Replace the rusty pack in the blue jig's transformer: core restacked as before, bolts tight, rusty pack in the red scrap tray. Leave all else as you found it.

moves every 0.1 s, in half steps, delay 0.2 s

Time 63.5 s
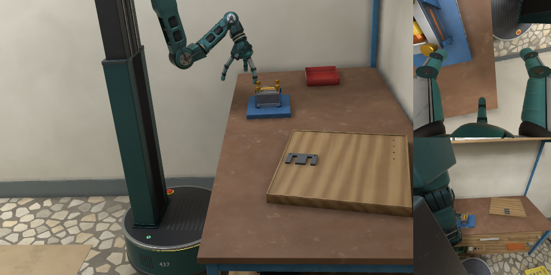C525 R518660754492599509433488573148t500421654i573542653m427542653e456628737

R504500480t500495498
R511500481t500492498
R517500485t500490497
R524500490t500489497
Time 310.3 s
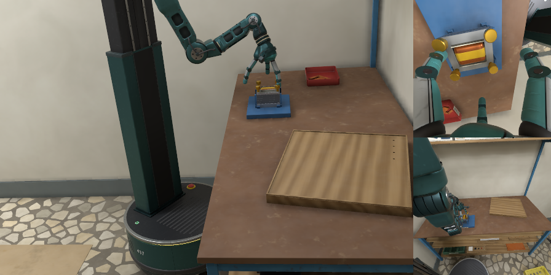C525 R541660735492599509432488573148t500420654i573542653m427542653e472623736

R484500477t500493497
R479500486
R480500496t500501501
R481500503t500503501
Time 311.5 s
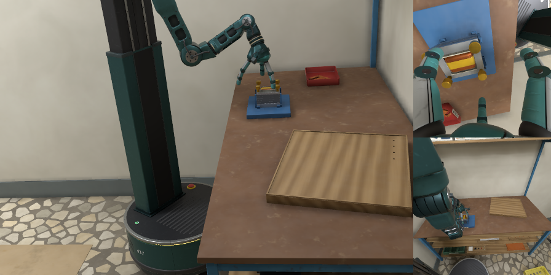C525 R535660736492599509435489575148t500419654i573542653m427542653e467625736

R517500503t500495498
R514498497t500494498
R514498493t500495499
R516500487
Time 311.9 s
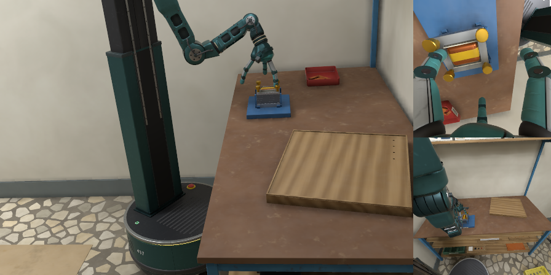C525 R538661737492599509433488574148t500421654i573542653m427542653e470624736

R513500482t500492498
R509500478500502500500t500491497
R503500474t500489496
R494500474t500490496
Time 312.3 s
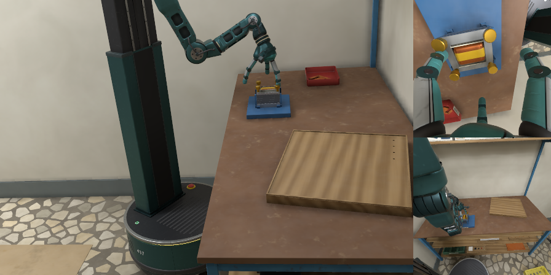C525 R541660736492599509433487573148t500421654i573542653m427542653e472623736

R484500477t500491496
R480500483
R479500493t500501500
R480500501t500503502
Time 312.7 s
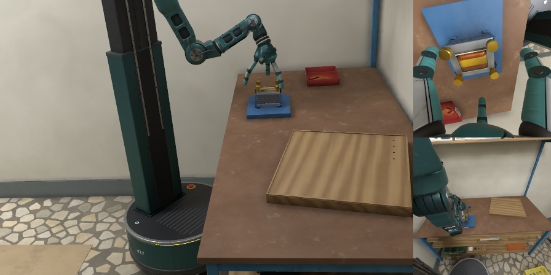C525 R540660731492599509433488573148t500409649i573542653m427542653e470624734

R484500508t500505502
R484502513t500508504
R487502518t500510504
R491500522t500513505
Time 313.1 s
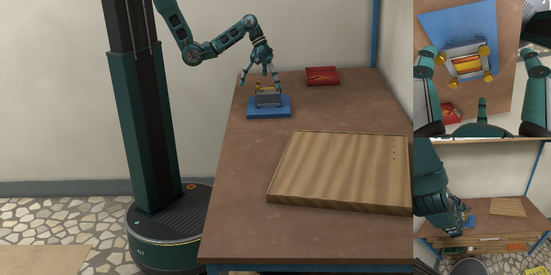C525 R536661731492599509434488574148t500406648i573542653m427542653e467625734

R497500526t500515506
R507500528t500514505
R516500523t500509503
R519502515t500501501
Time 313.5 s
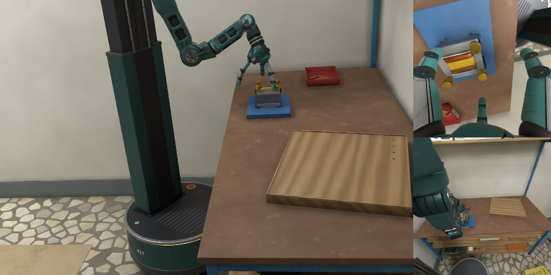C525 R535660735492599509435488575148t500419654i573542653m427542653e467625736

R518500504t500495499
R516500496t500494498
R516498492
R516498487t500494498
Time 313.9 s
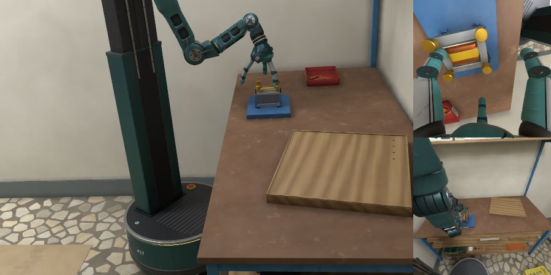C525 R538661737492599509434487574148t500421654i573542653m427542653e470624736

R514500484t500492497
R509500478t500490496
R501500475t500489496
R495498473t500489496
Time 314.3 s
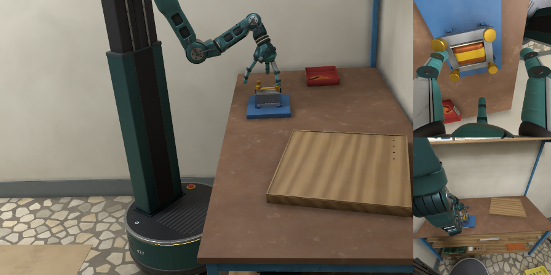C525 R541661736492599510433487573148t500421654i573542653m427542653e472623736

R487500473t500489496
R479500479
R478500491t500500499
R480500501t500503501
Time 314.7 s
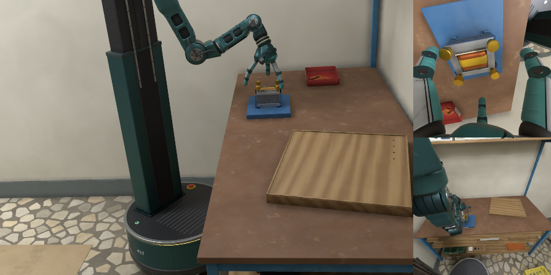C525 R540661731492599509433488573148t500408650i573542653m427542653e470624734

R484500508t500505502
R486500512t500506503
R489500510t500509504
Rt500512505
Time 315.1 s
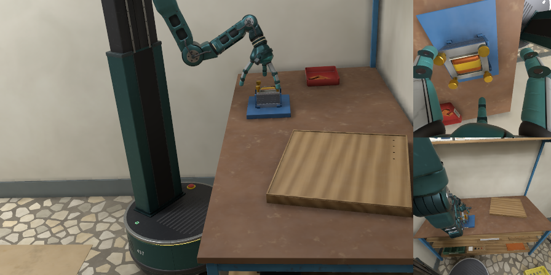C525 R536661731492599509434488574148t500406648i573542653m427542653e467625734

Rt500513506
Rt500513505
Rt500511504
hold
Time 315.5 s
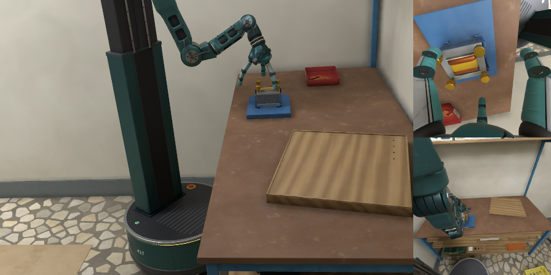C525 R535661732492599509435488575148t500415653i573542653m427542653e467625735

hold
R502500508t500501500
R500500513t500499500
R501500520
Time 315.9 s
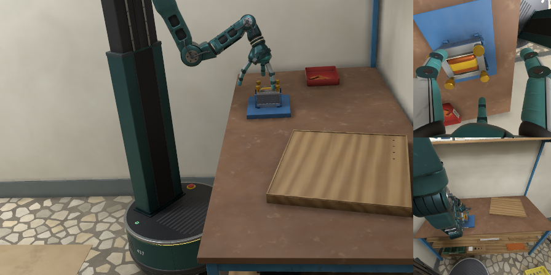C525 R535661732492599509435488575148t500421654i573542653m427542653e467625735

R504500521t500497499
R508500516t500496499
R513500512t500496499
R517500507t500497499
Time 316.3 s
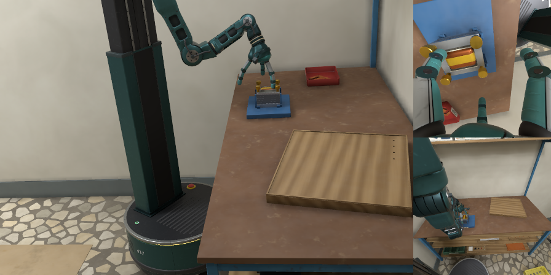C525 R536661736492599509434488574148t500418654i573542653m427542653e467625736

R519500502
R518500495
R518500491t500495498
R512500485
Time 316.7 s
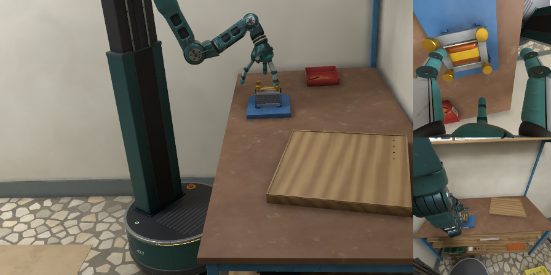C525 R539661737492599509434488574148t500419654i573542653m427542653e471624736

R508500480t500494497
R504500476t500493497
R498500474t500492497
R489500474t500491497
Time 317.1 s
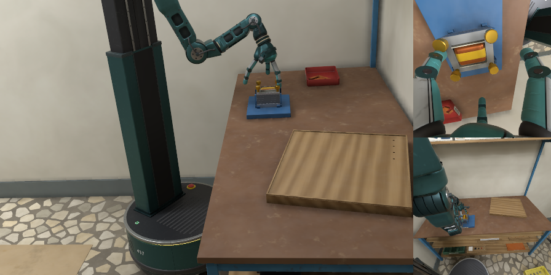C525 R541661735492599510432487573148t500420654i573542653m427542653e472623736

R480500479
R478500487
R478500496t500502501
R480500505t500504502
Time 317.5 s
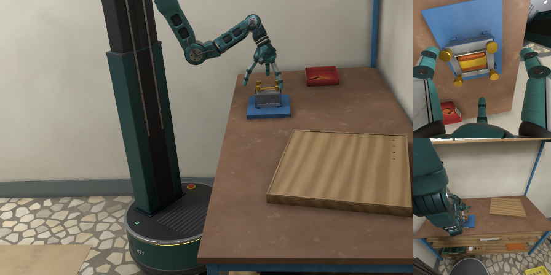C525 R539661731492599509433488573148t500409650i573542653m427542653e470624734

R484500513t500506502
R486502516t500509503
R489502519t500512504
R495500525t500514505
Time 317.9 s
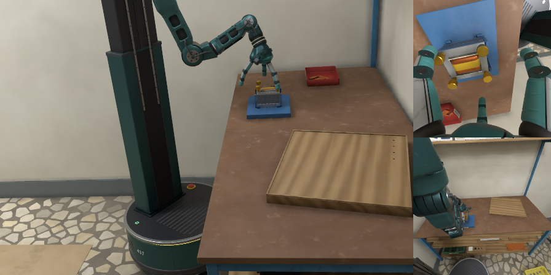C525 R536661732492599509434488574148t500406648i573542653m427542653e467625735

R501500529t500513505
R513500525t500509504
R518500518t500504502
R518500509t500497499
